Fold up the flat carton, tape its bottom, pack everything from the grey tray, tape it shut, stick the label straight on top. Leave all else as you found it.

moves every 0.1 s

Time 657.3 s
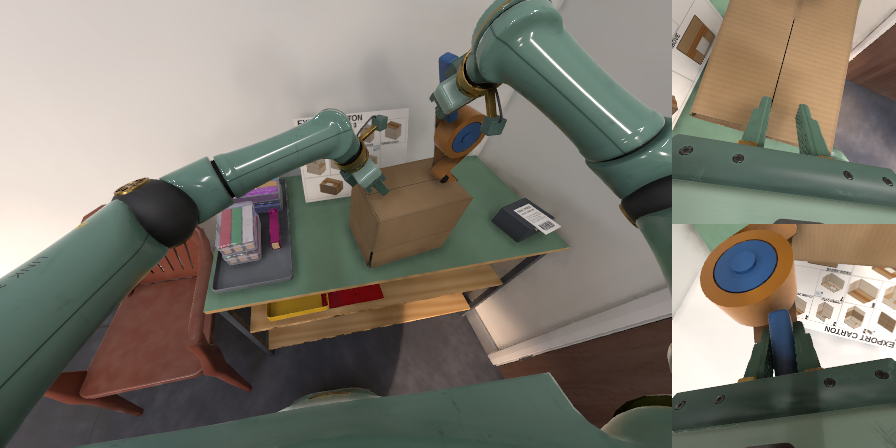C550 R557555376512570571414543472022e605548299 L528593357558577527539503408030e439555300 E493550

R489503496500500500500 L511498490508488489500
R489503497500500499500 L511499491509488489500
R488503497 L511499491509487489500
R487503496500500500500 L511498490509487488500
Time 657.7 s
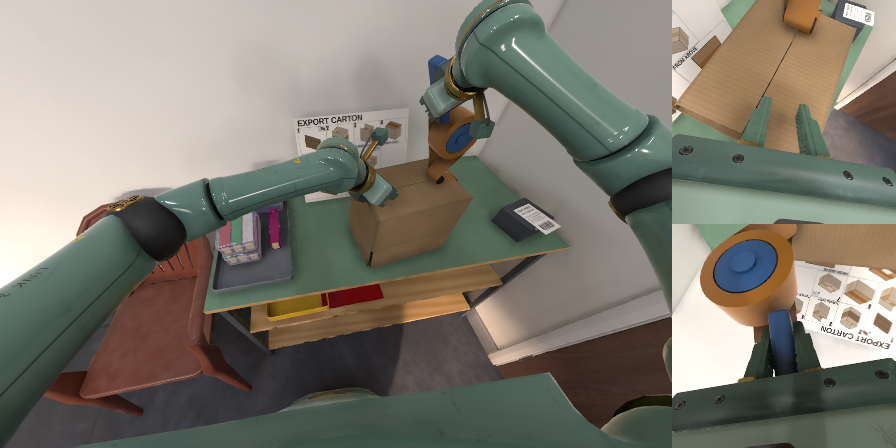C550 R552555374514569571415545472022e602548301 L533593353562563546556506417030e433561298 E493550

R487504495500500500500 L511498490509488488500
R488504496500500499500 L510498491509488489500
R488504496 L510498492509487489500
R487503496500499500500 L510498491509486489500
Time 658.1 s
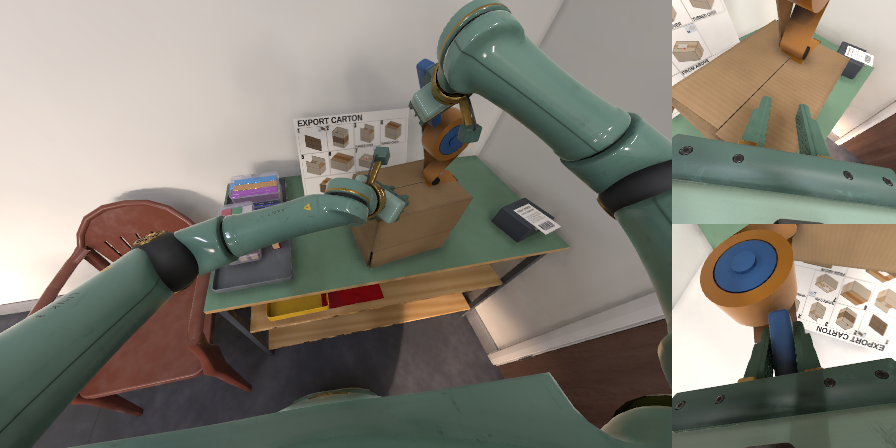C550 R548556373516568572417548473022e599547303 L537592349561546564570505429030e434574293 E493550

R487504496500499500500 L509498491509486489500
R487504496500500500500 L508498491509487489500
R488504496500500500500 L509501492509488490500
R488503496 L508506495508490492500
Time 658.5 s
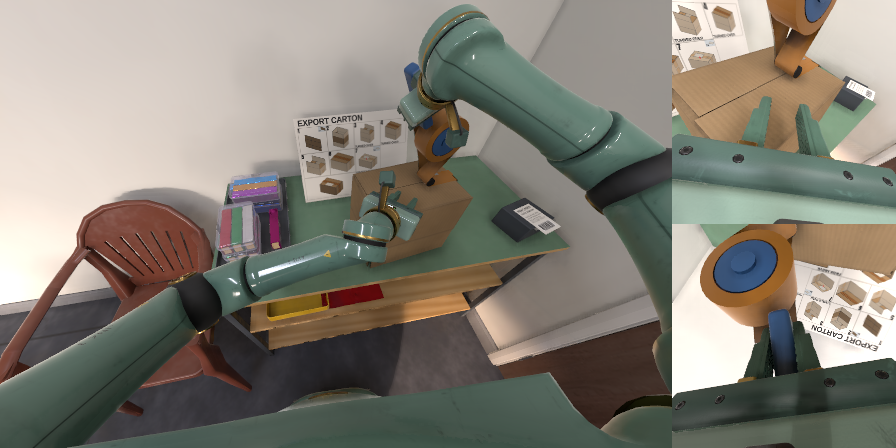C550 R543556371518566573418551473022e596547305 L541592346554529579582501443030e442588283 E493550

R490503497499500501500 L507512499505493495500
R490504498499500500500 L507517502
R491504498 L506521505501499499500e507502496
R491503497500500501500 L505520505
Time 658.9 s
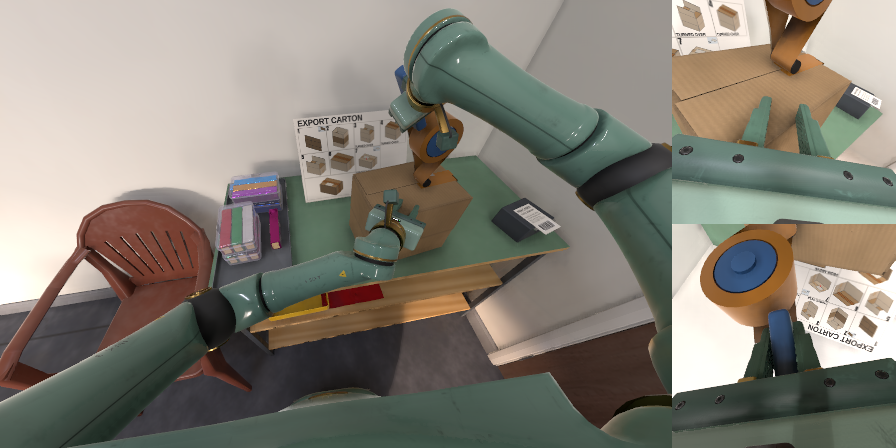C550 R539557370519566573419553473022e593547307 L544599347552524582585500447030e447593279 E493550

R482505494500500500500 L503513504
R471507491501500497500
R462509490501500496500
R459509490501500496500 L498512502
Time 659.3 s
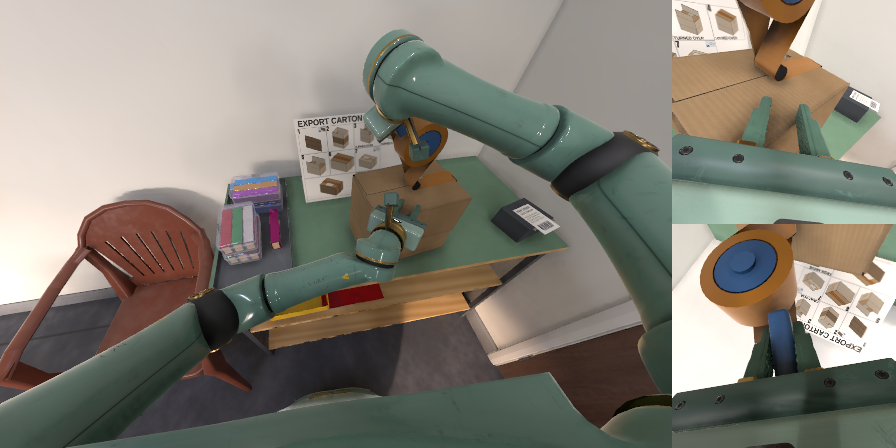C550 R527558366524562575424560475022e585545311 L545599348552521583585499447030e448593279 E493550

R460509489500499497500e468485511
R460508488500499498500e469476509
R460509488500500498500e465471507
R460509488500500497500e463468504
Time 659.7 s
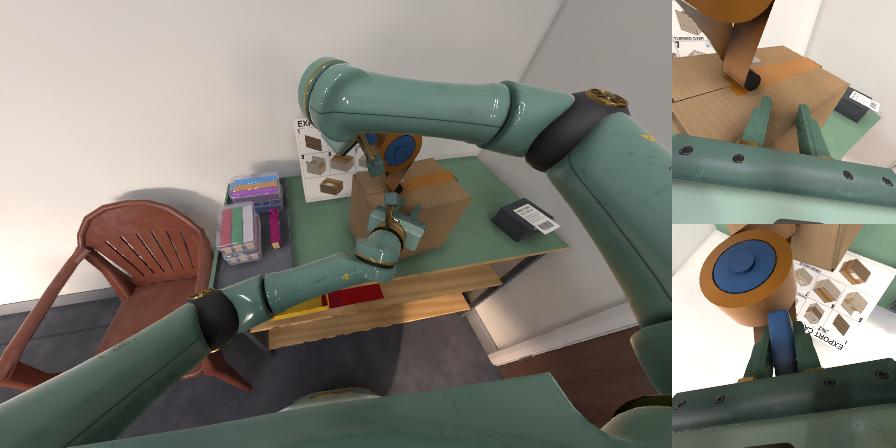C550 R511560361529557577429567477022e570535315 L545599348552521583585499447030e448593279 E493550

R461509488500500497500e460477502
R461508488500499497500e458481499
R461508488500499497500e456482496
R462508489500499498500
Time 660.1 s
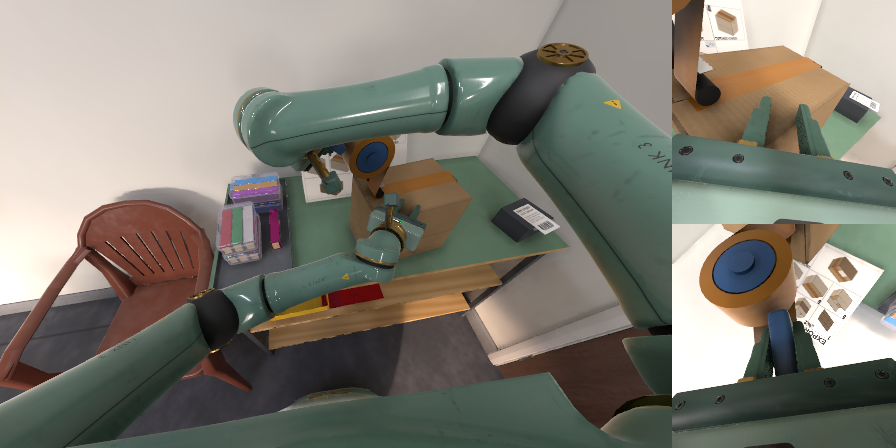C550 R495563356534552578436573479022e552525315 L545599348552521583585499447030e448593279 E493550

R470508490500500498500
R477507493500500498500
R481506495500500499500e478497494
R482506495500499499500e479494493
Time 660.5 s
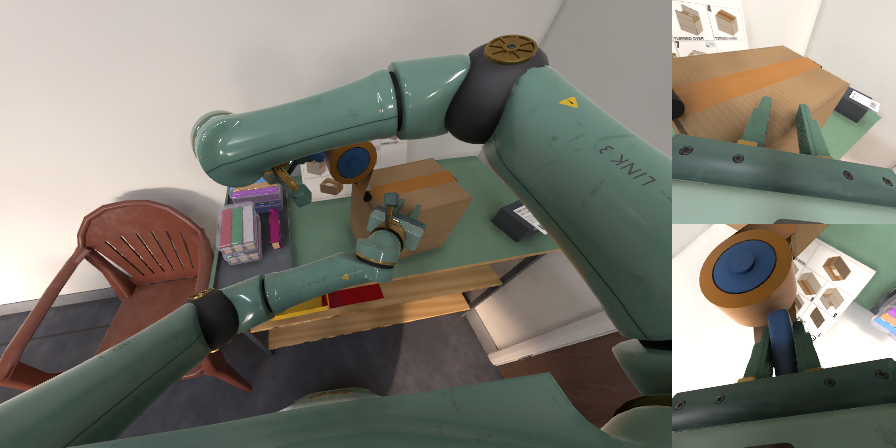C550 R485565352537550579439577480022e538523312 L545599348552521583585499447030e448593279 E493550

R482505495500499498500e477496492
R484503496502500494500
R487508497502500494500
R490517497502499494500
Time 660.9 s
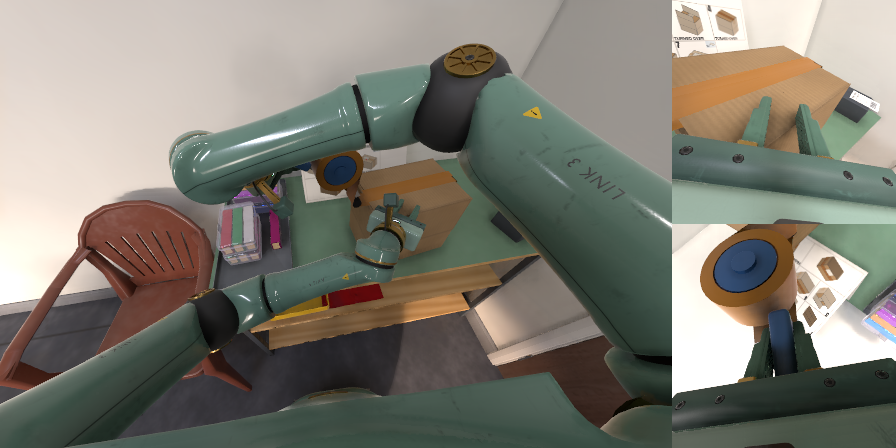C550 R479570351539546579444580481022e529524309 L545599348552521583585499447030e448593279 E493550

R493521499502499494500
R495521499502500493500
R503517501502500494500
R512511504
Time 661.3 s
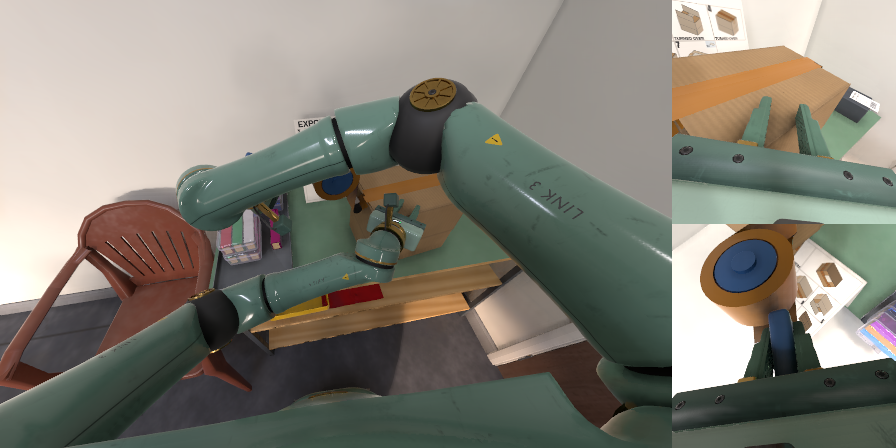C550 R478578350542541581450585483022e524530308 L545599348552521583585499447030e448593279 E493550

R513505505501500498500
hold
hold
hold
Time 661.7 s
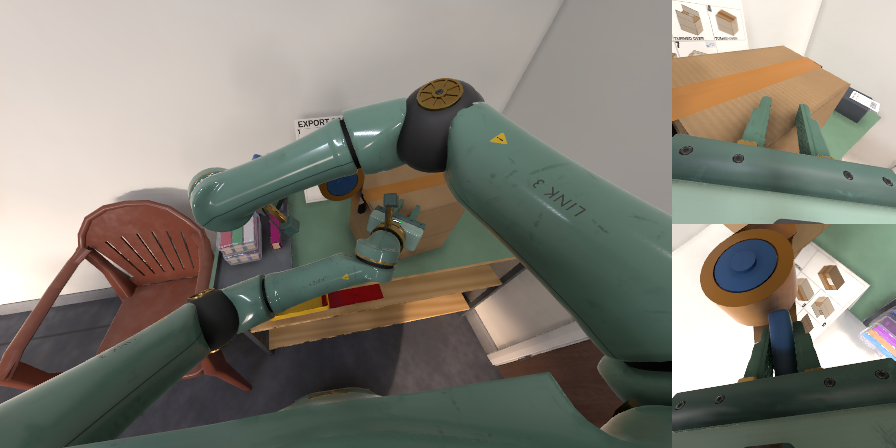C550 R480579351542541581450585483022e526530309 L545599348552521583585499447030e448593279 E493550

R503501501
R505505502
R505512502
R505517503
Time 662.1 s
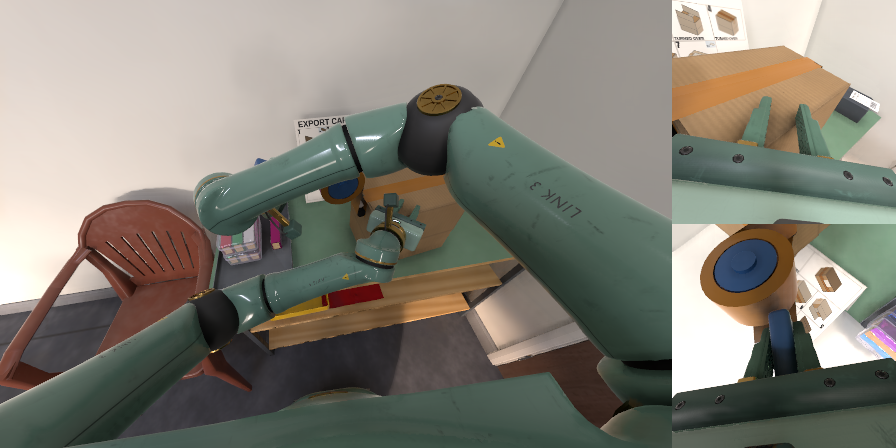C550 R481582351541542581449584482022e527531309 L545599348552521583585499447030e448593279 E493550

R509508504499500501500
R514495506498500506500
R518486507497501510500
R520485508497501511500
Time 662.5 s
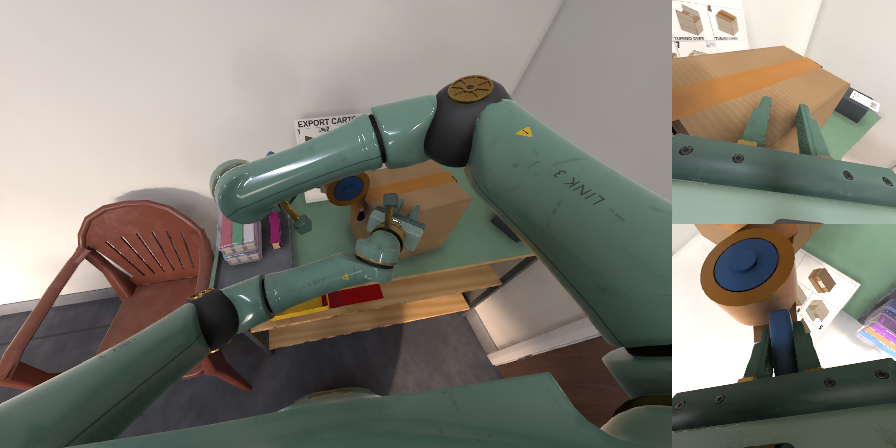C550 R486581352535551578438575479022e534531312 L544599348552521583585499447030e448593279 E493550

R520484508496501511500
R517482507496500511500
R502475502497500510500
R487468497498500509500e502486498
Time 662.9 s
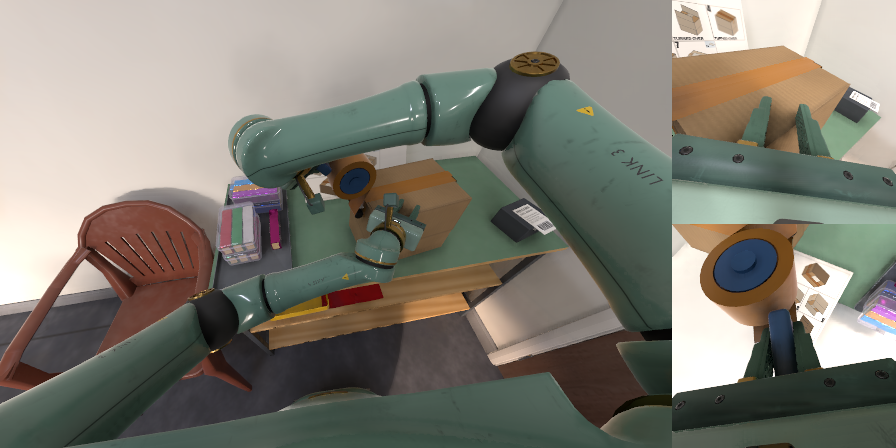C550 R489572354526561575426562475022e547526315 L544599348552521583585499447030e447593278 E493550

R484462496498500509500e499483497
R492459499498500508500e506482498
R501459502498500507500e511481497
R506461503498500506500 L499509500496499503500
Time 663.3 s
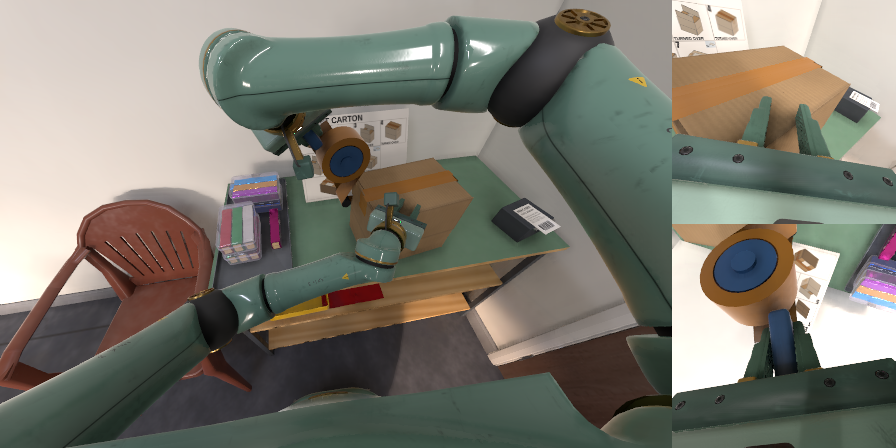C550 R486555353518567572419552473022e549519313 L544599348552521583585499447030e448593278 E493550

R507467503499500504500 L497497495494496504500
R507475503500500502500 L494483488492493505520
R507478503 L492471480494493504500e508503496
R507477501500500501500 L490469473496496502500
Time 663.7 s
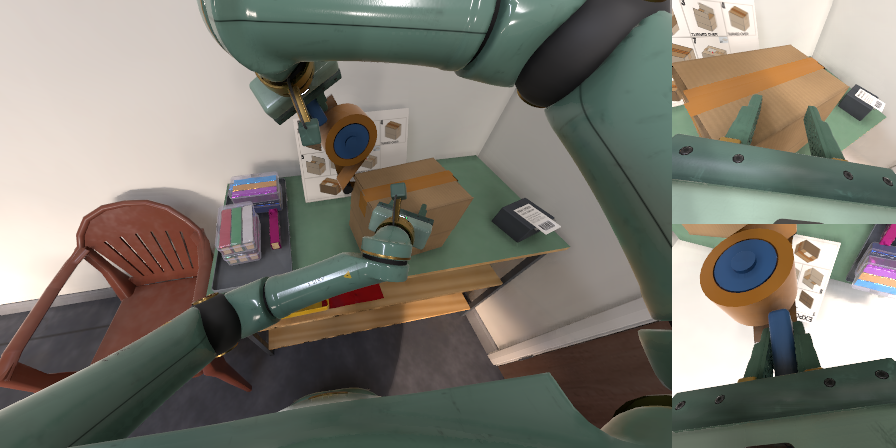C550 R489545354516568571417548472022e553513311 L542591341544530585589500454050e450594276 E493550

R506480500 L489472472498498501500
R505484501 L490478476
R503491501501500500500 L494487485
R501496500 L497495494
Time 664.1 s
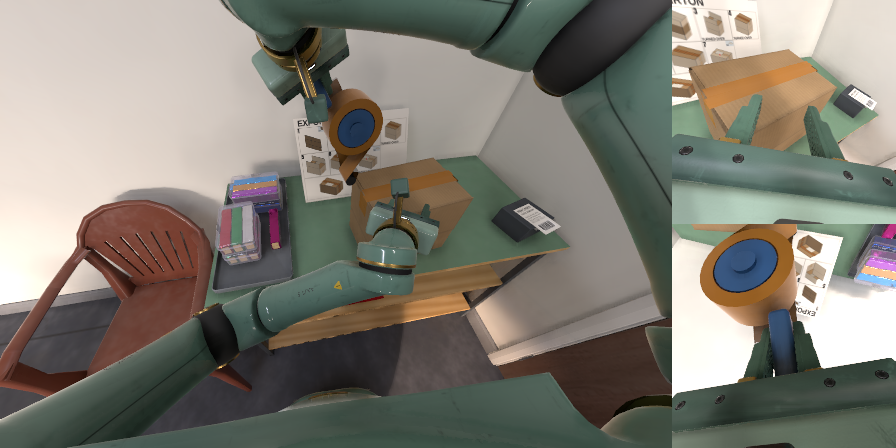C550 R490540354514568571416547472022e555510311 L538583333543531585589499455050e450597273 E493550

hold
hold
B501498500
R500499499500500499500 B504490499
B509480497
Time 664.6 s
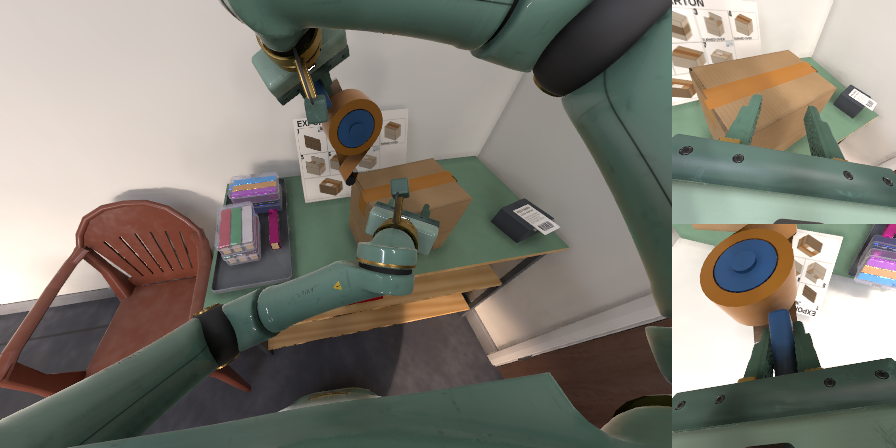C550 R490540354515568571416547472022e556510311 L538583333543531585589499455050e451597274 E493550

B514469496
B518460495
B521452494
B523446493
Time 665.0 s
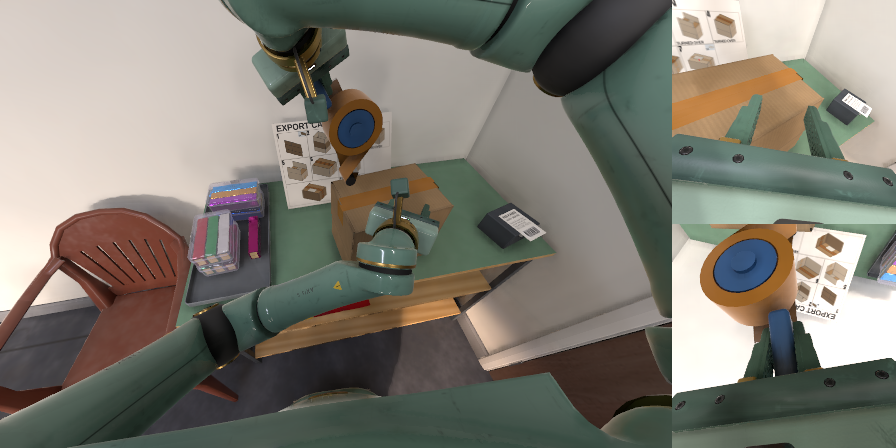C550 R490540354515569571416547472022e555510311 L538583333543531585589499455050e451597273 E493550

B525441493
B527439493
B527439493
B525442493
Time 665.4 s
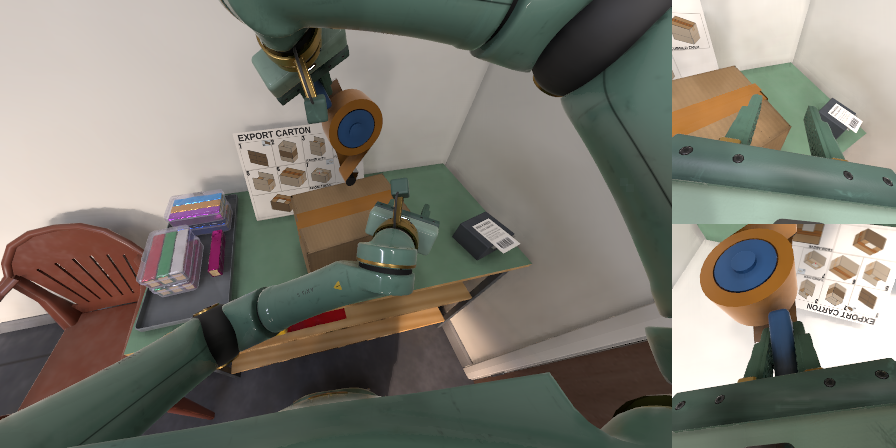C550 R490540354514569571416547472022e554510310 L538584333543531585589500455050e450597273 E493550

B524445493
B521451494
B518459495
B514468496
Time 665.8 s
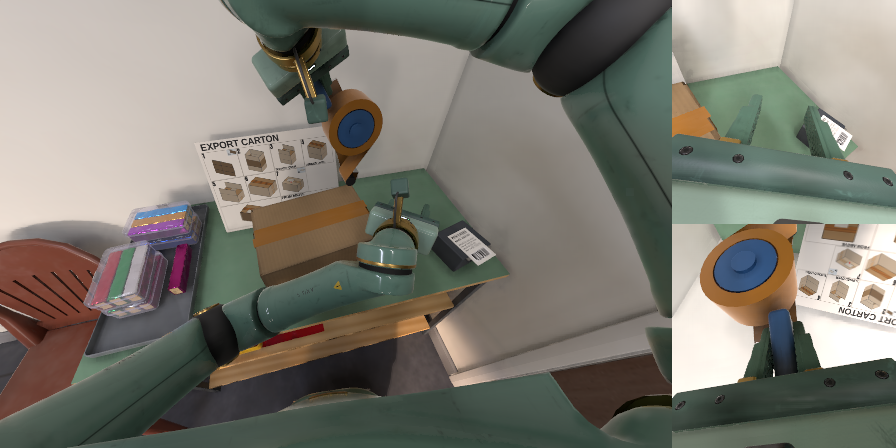C550 R490540354514569571416546472022e554510310 L538584333543531585589500455050e449597273 E493550

B509479497
B504491499
hold
hold
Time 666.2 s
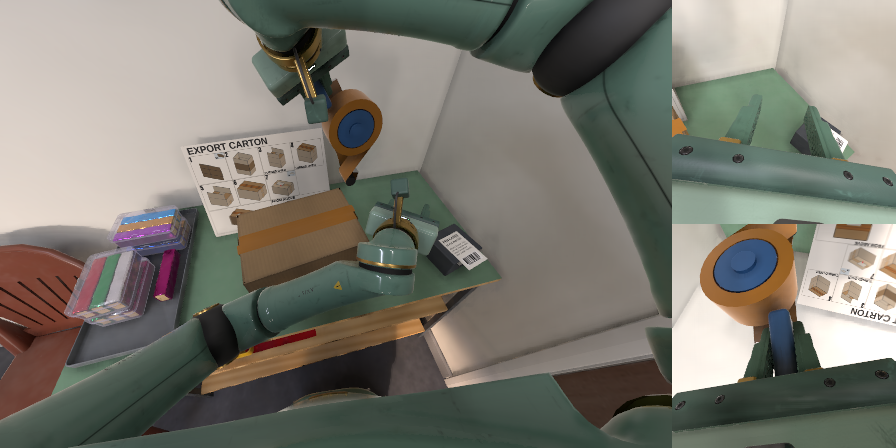C550 R490540354514569571416547472022e555510311 L538584333543531585589500455050e450597273 E493550

hold
hold
hold
hold
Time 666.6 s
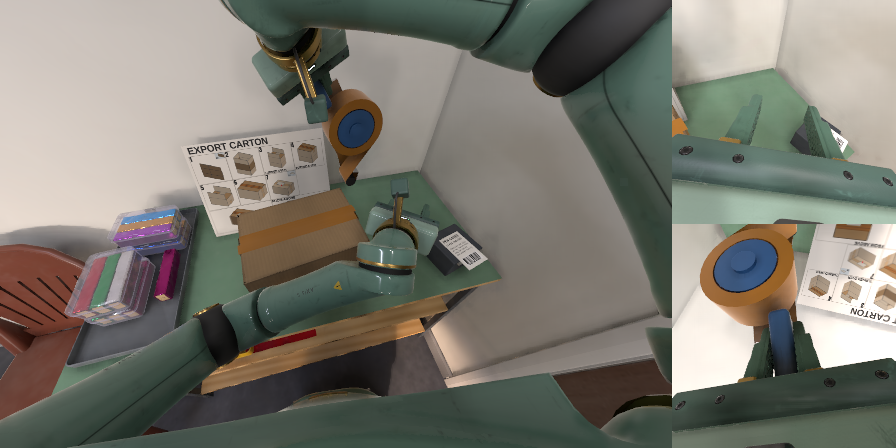C550 R490540354515569571416547472022e555510311 L538584333543531585589499455050e450597273 E493550

hold
hold
hold
R513504500501509509500 L490500498499503501520
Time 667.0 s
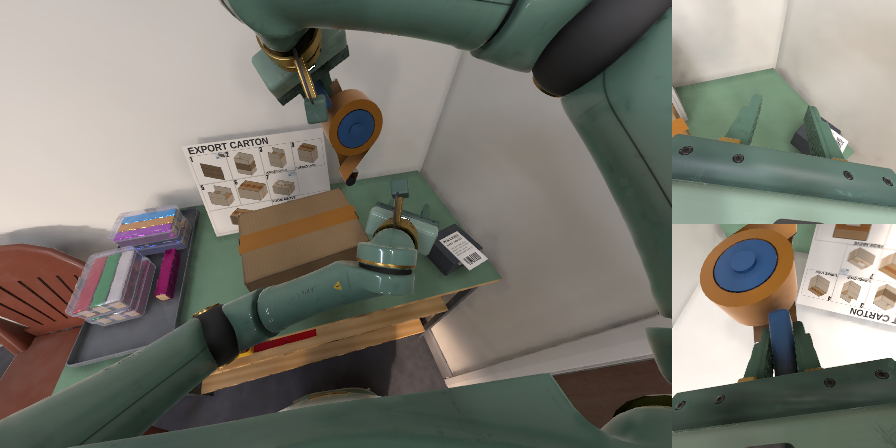C550 R490540354515569571416547472022e555510311 L538584333543531585589499455050e450597273 E493550

R526509501503518519500 L479500496498506502500
R535512502503523524500 L470500496498509503500
R537513502503524525500 L465500495497510503500e452496506
R538514503503526526500 L461500494497511503500e446491506
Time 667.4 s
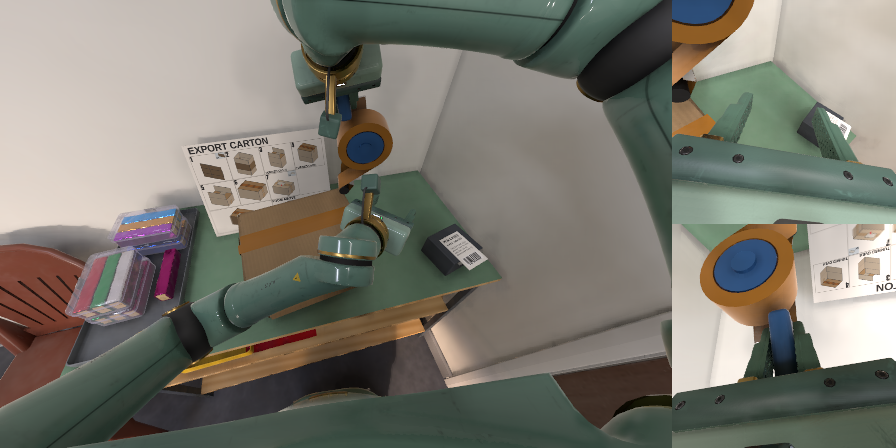C550 R503545356512571570401516501022e569512310 L527584332551535578583501445070e435597275 E493550

R537514503503526525500 L461501494497511503500e446488504
R539513502503527525500 L460501494497511504500
R539514502503527525500 L461500494497511504500
R537515502503526525500 L461500494497511504500
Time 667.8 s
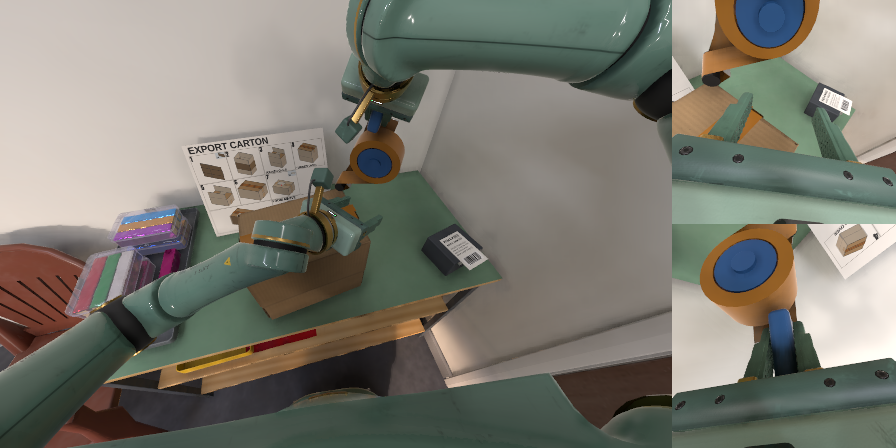C550 R519551357511572569410478538022e585516307 L511584329561541568574502432070e413591275 E493550

R535516502503526525500 L460501494497511504500
R532519501503527525500 L460501493497511503500
R527524499503527525500 L460501493497511503500
R520530498503527524500 L460502493497510503500
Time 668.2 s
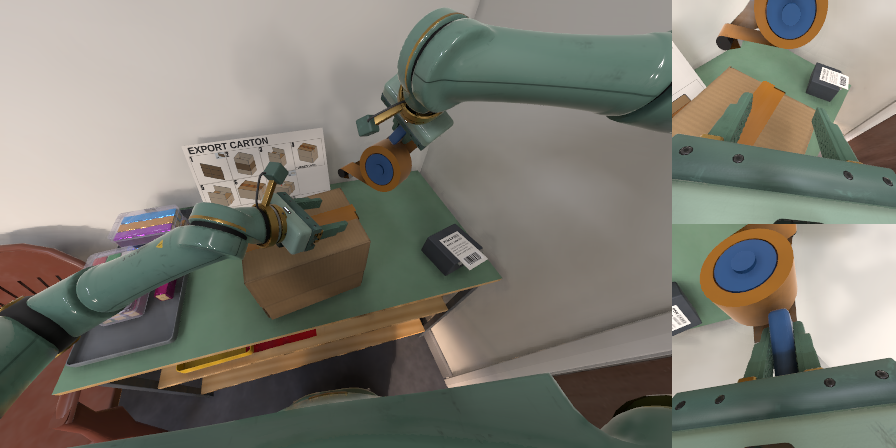C550 R532560358510572568445447564022e598523303 L494585327568547556562502422070e392580271 E493550

R515535497503528525500 L459503492497509503500
R511538496503528524500 L460504492497508502500
R509540495504527524500 L460504492498507502500
R508542495504527525500 L459505491498506502500
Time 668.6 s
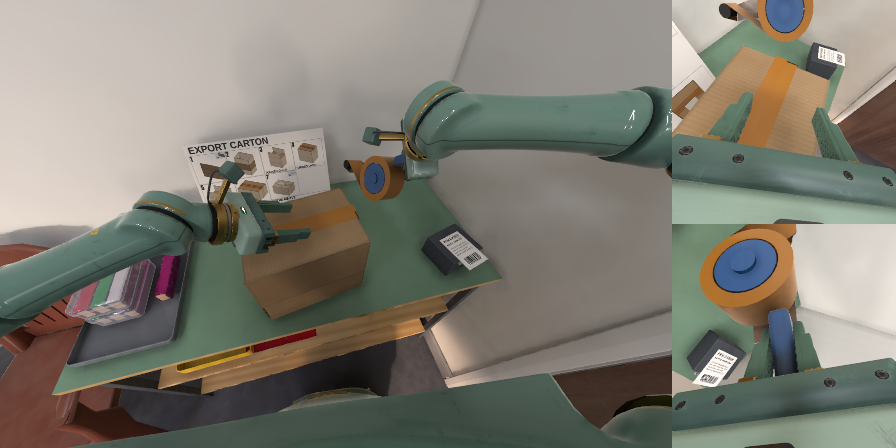C550 R538576357512572568495432573022e602532302 L478586324573551546553501415070e377569261 E493550

R508542495505527525500 L460506491498506502500
R508542495505528525500 L460506491498506502500
R508544495506528525500 L459507491499505501500
R508545495507527525500 L459507491499505501500
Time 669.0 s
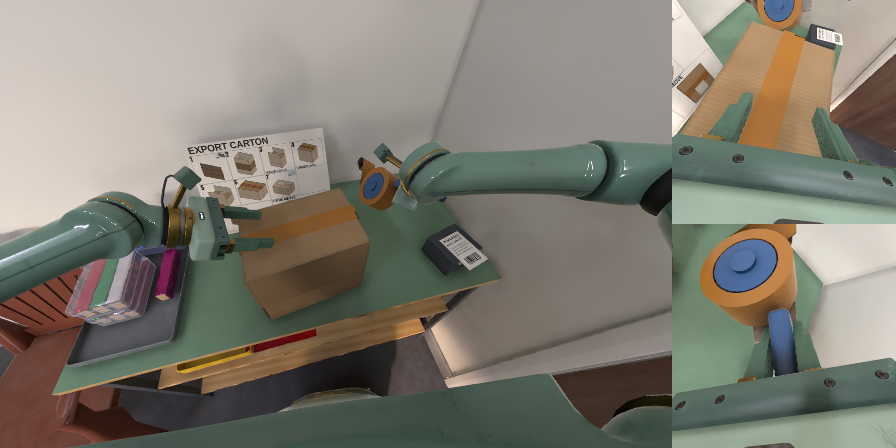C550 R541595355514571569547434558022e603544301 L461589320575554539546501411070e367560249 E493550

R509545495507527525500 L460507491498505502500
R509545495508527525500 L462509491498505502500
R509546495508526524500 L465514492499505502500
R509548495509526525500 L470524493499505501500
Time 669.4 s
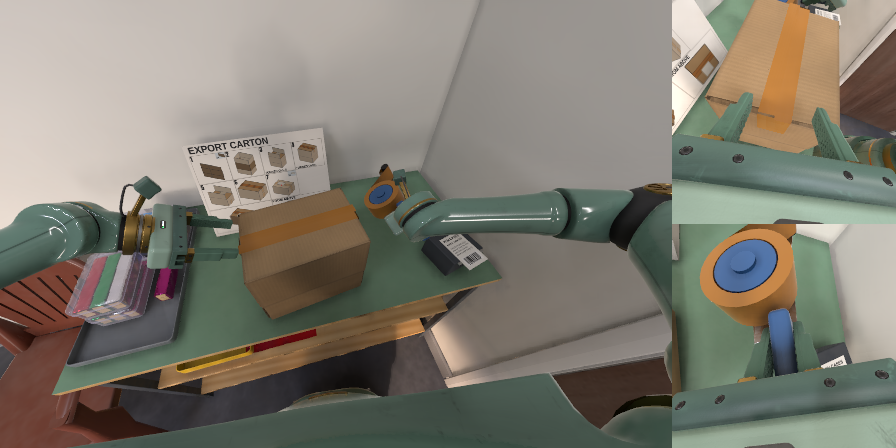C550 R544615354517568571585453525022e604558298 L445593317576556533540500408070e363555239 E493550

R509546495509526525500 L479531495499504501500
R509548495510526525500e497532487 L489538497
R509547495510524524500e495529487 L498539499
R507548496508519519500e493527488 L502539500
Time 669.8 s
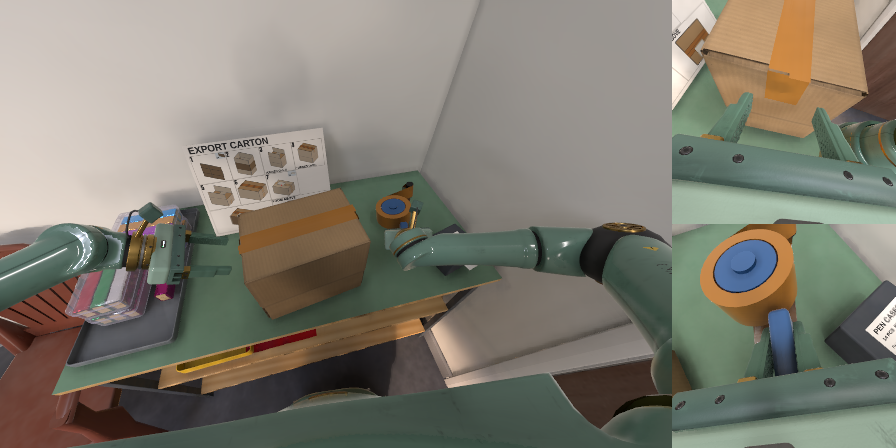C550 R548635352521565573598486485022e602572293 L440608316577557530537499407070e364560237 E493550

R505548497505514514500e490525491 L503538500
R502541498503507507500e489520495 L503534500
R500529498e491513497 L502526499
R500514499 L501513499
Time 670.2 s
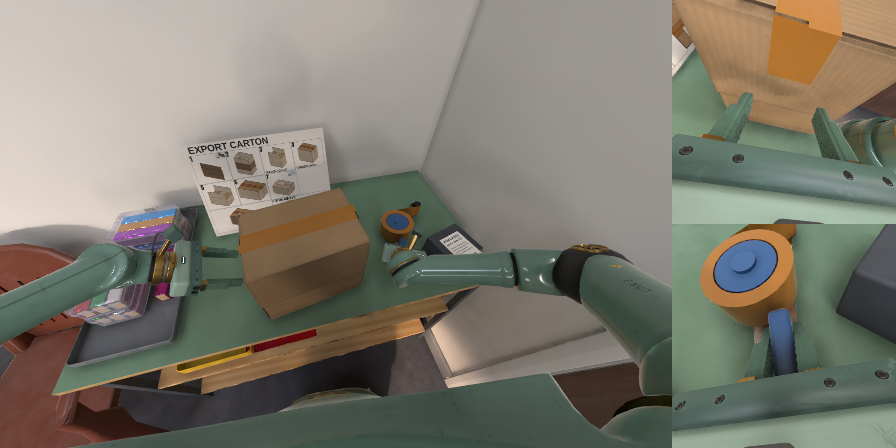C550 R550653351522565573596499472022e597580290 L441622316577557530537499407070e367567239 E493550

L500504499
hold
R500501499
hold
hold
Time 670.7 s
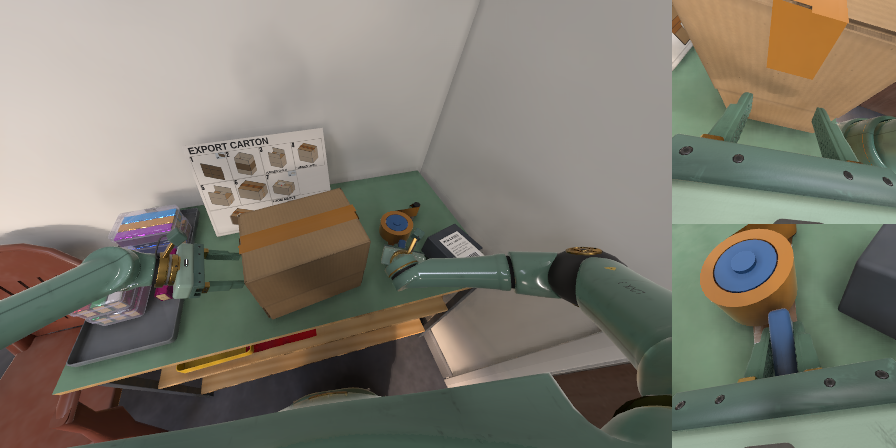C550 R549653352522564574596499472022e597581290 L441623316576557530537500407070e367567239 E493550

hold
L500498500
hold
R500501499
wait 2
R500499500500500499500
hold
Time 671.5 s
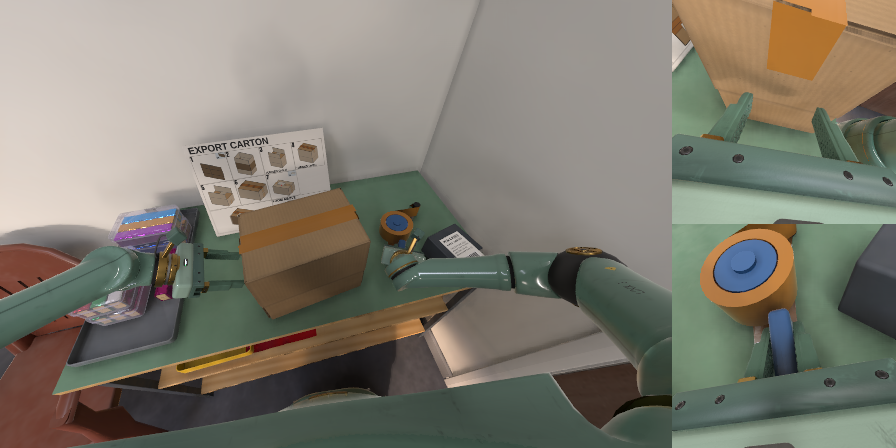C550 R549653351522564574596499472022e597581290 L441623316576557530537500407070e367567239 E493550

hold
hold
R500499499
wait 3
R500499499500500499500
hold
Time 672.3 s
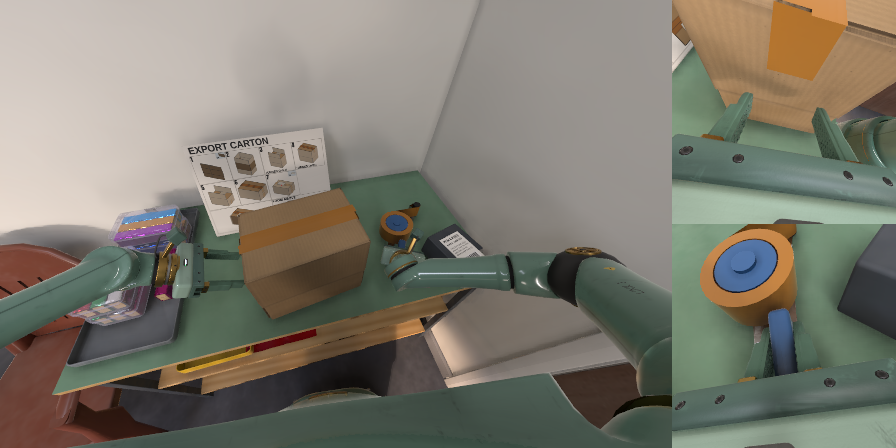C550 R549653351523564574596498472022e597581290 L441623316576557530537500407070e367567239 E493550

hold
hold
R500500500500500501528
hold
hold
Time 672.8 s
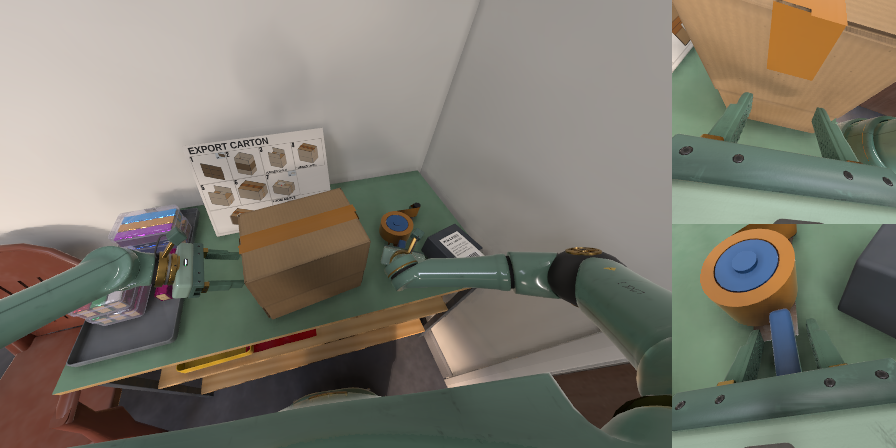C550 R549653351522564574596499472050e597581290 L441623316576557530537500407070e367567239 E493550

hold
R500497500499500500500
R500484499490500504500
R500468500479499507510
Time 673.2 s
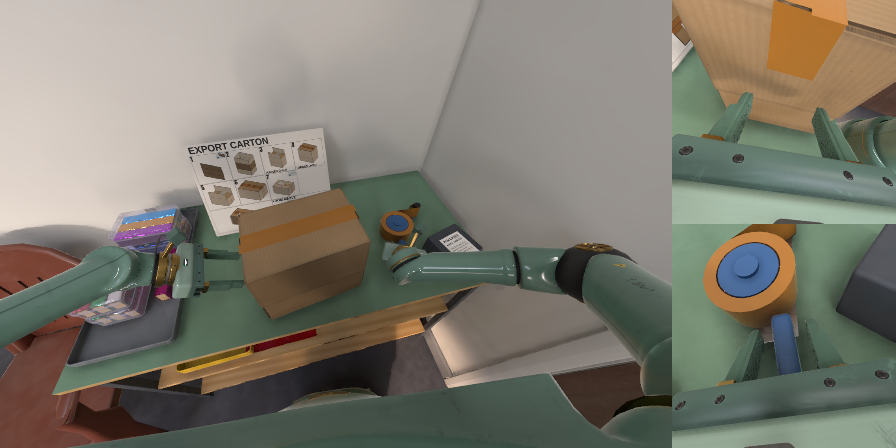C550 R549649351520571567596499472051e598579290 L441623316576557530537500407070e367567239 E493550

R500458504473493509500
R500455510471487511500
R500456514472482512500
R498457517475477512510
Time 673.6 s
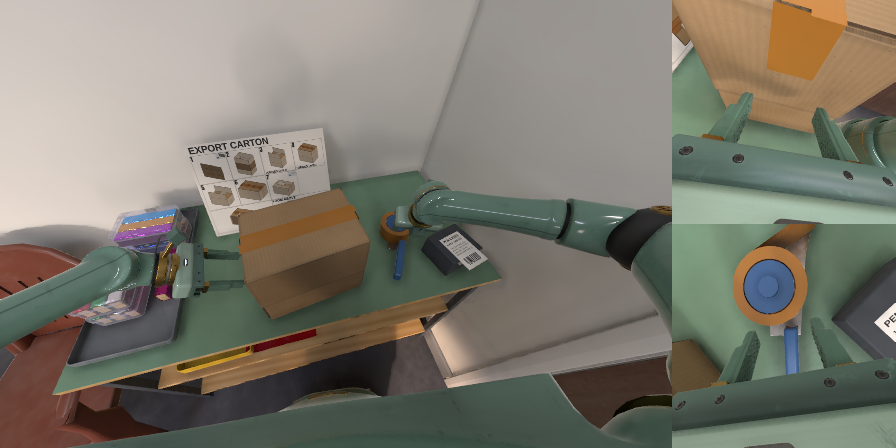C550 R550632355498593536599505491070e607562294 L441623316576557530537500407070e367567239 E493550

R492466513483472512500
R486474508491469513500
R482485501500468513500
R479492497507468512500
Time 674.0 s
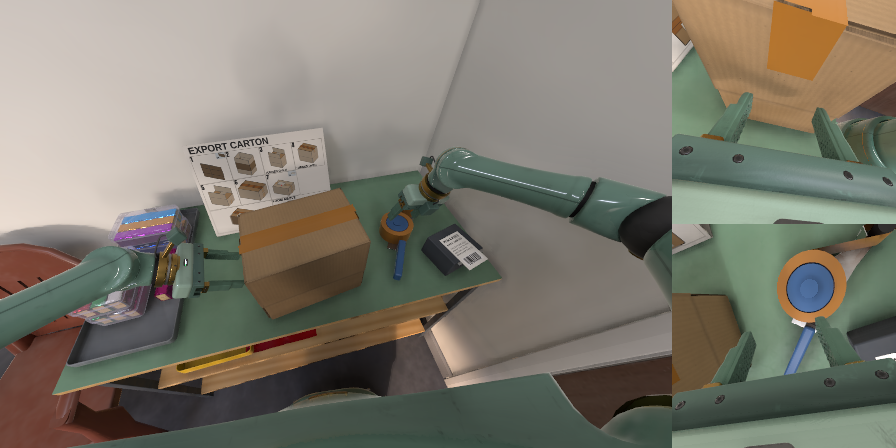C550 R544623358470593520591523534070e609557294 L441623316576557530537500407070e367567239 E493550

R478497494510469512500
R477497493511468512500
R478497492511468512500
R477497491512468512500
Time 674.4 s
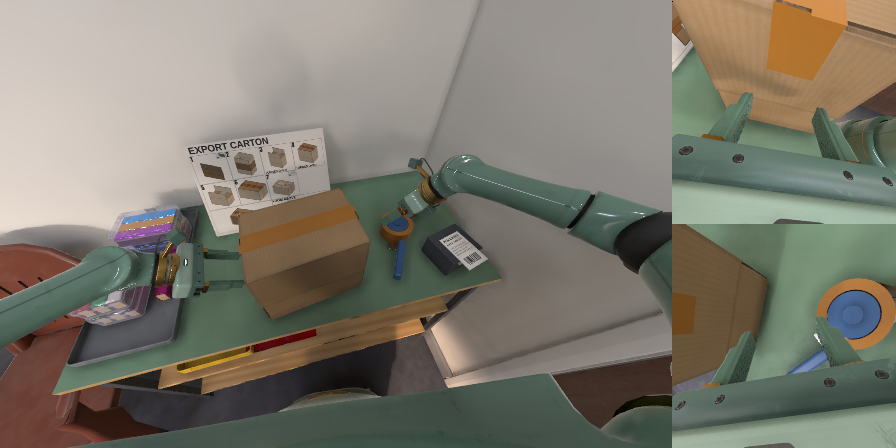C550 R534622355446583514562528573070e609562291 L441623316576557530537500407070e367567239 E493550

R477497491512468513500
R478498491511469512500
R479498490511468512500
R479498489512468512500e482513508
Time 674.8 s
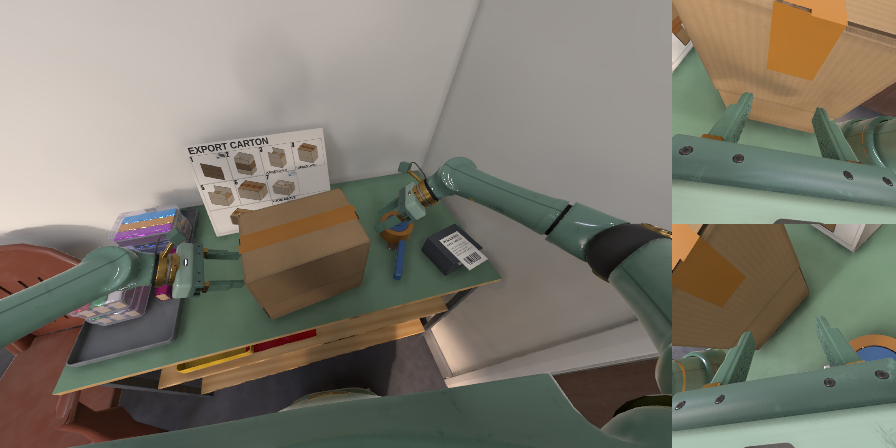C550 R525621351429570497518522596070e605569292 L441623316576557530537500407070e367567239 E493550

R479499489512468513500
R479501489511469513500
R481504489510471511500
R484506490509475510500
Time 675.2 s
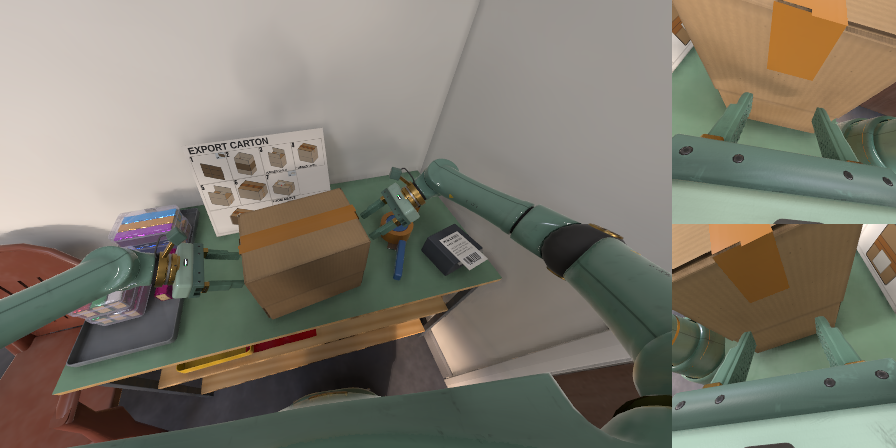C550 R517621347423559475472506596070e594574297 L441623316576557530537500407070e367567239 E493550

R490505493506484506500
R496502497503494502500
hold
R501500499500500500500
